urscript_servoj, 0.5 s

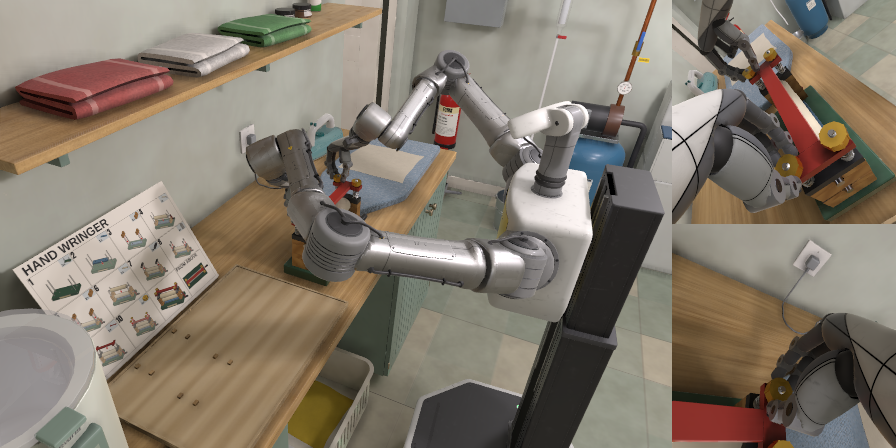R joints 114 60 -97 125 77 -84 116, 613 -148 1056, 0 1 -100, 89 -46 -1, 19, tips 16 33 134, 26 70 135, 6 67 135, -11 46 60. L joints 95 57 -71 92 129 -70 -44, 635 103 1057, 1 1 -100, 13 99 1, 18, tips 16 -34 134, 26 -69 136, 6 -68 136, -11 -47 60. Torso joints 627. Base. Camera 164 1112 1747, 28 -79 -54, -93 -35 3
servoj([1.9816, 1.0480, -1.7005, 2.1834, 1.3411, -1.4680, 2.0229]) # right
rq_move(209) # right
set_thumb([0.016, 0.033, 0.134]) # right
set_index([0.026, 0.070, 0.135]) # right
set_middle([0.006, 0.067, 0.135]) # right
set_ring([-0.011, 0.046, 0.060]) # right
servoj([1.6602, 0.9947, -1.2471, 1.6143, 2.2533, -1.2146, -0.7595]) # left
rq_move(210) # left
set_thumb([0.016, -0.034, 0.134]) # left
set_index([0.026, -0.069, 0.136]) # left
set_middle([0.006, -0.068, 0.136]) # left
set_ring([-0.011, -0.047, 0.060]) # left
set_torso([0.627])
set_base([0.000, 0.000, 0.0000])

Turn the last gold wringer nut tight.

servoj([2.1099, 0.7986, -1.8097, 1.9004, 1.7846, -1.7337, 2.6339]) # right
rq_move(246) # right
set_thumb([0.016, 0.052, 0.129]) # right
set_index([0.024, 0.059, 0.132]) # right
set_middle([0.006, 0.061, 0.132]) # right
set_ring([-0.011, 0.047, 0.060]) # right
servoj([1.6448, 0.7208, -1.1157, 1.2004, 2.3451, -1.8367, -1.4868]) # left
rq_move(246) # left
set_thumb([0.016, -0.051, 0.129]) # left
set_index([0.024, -0.057, 0.132]) # left
set_middle([0.006, -0.058, 0.132]) # left
set_base([0.000, 0.000, 0.0006])
